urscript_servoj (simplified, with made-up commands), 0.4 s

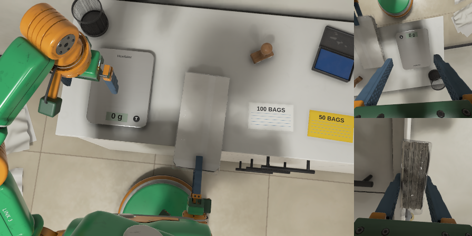R joints -15 30 -80 93 -102 -89 -150, 257 -116 22, 100 -4 0, 0 -2 100, 41. L joints 139 13 -120 57 137 -106 31, 379 112 323, -3 2 -100, 12 99 2, 80. Torso joints 774. Camera 218 -58 953, 16 0 -99, 5 -100 0
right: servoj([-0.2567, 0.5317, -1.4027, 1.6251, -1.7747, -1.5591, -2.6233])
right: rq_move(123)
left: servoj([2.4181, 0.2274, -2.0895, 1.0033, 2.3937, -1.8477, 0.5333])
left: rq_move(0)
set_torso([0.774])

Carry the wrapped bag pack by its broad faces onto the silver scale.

right: servoj([-0.2635, 0.5529, -1.4017, 1.6819, -1.7828, -1.5580, -2.6570])
right: rq_move(154)
left: servoj([2.4202, 0.2302, -2.0892, 1.0092, 2.3942, -1.8458, 0.5357])
